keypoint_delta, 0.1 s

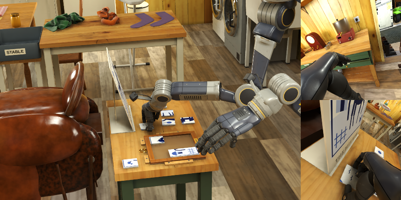R -58 931 1759, -17 98 -3, -21 -1 98, 29, tips 16 16 107, 16 78 108, 6 44 73, -10 40 65, -21 39 59. L 152 696 1198, -38 92 13, 83 28 48, 96, tips 15 12 123, 21 -106 124, 4 -106 125, -13 -107 122, -28 -104 102. Base. Camera 931, -2 42 91, 100 4 0

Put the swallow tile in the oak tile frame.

R500501500497500515503501486t500504500i500496499m500500497r500500497l500500498 L500500500 B500500500
